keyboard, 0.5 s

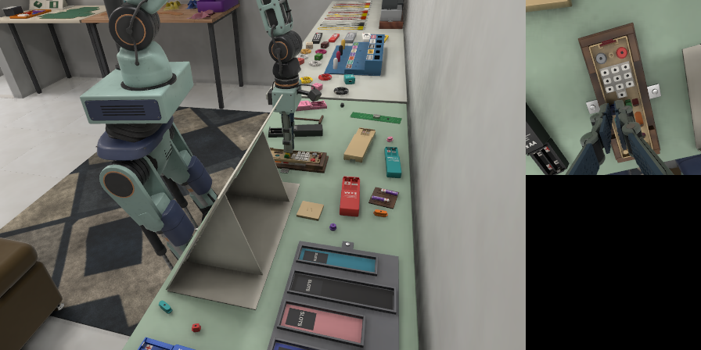R 42 542 949, 1 100 0, -28 0 -96, 8. Base. Camera 588, -3 56 83, 100 6 0

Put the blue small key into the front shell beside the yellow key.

> f1 z15
